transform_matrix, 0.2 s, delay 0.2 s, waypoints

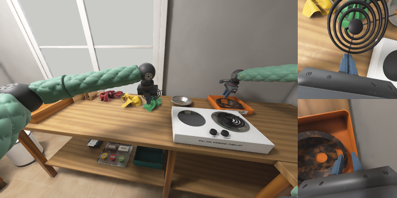R 738 -926 75, 28 -13 -95, 86 -42 31, 26. L 677 -186 158, 27 -13 -95, -43 -90 0, 2. Base. Camera 149 -33 462, 85 -25 -46, -28 -96 0
right matrix: 0.437 0.856 0.276 0.738 0.900 -0.415 -0.134 -0.926 0.000 0.307 -0.952 0.075; gripper: 0.026
left matrix: 0.861 -0.428 0.274 0.677 -0.407 -0.904 -0.132 -0.186 0.304 0.002 -0.953 0.158; gripper: 0.002
base: 0.000 0.000 0.000

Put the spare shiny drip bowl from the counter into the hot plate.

right matrix: 0.130 0.943 0.305 0.766 0.992 -0.123 -0.041 -0.834 -0.001 0.308 -0.951 0.129
left matrix: 0.864 -0.427 0.267 0.677 -0.406 -0.904 -0.133 -0.186 0.298 0.006 -0.955 0.159; gripper: 0.000
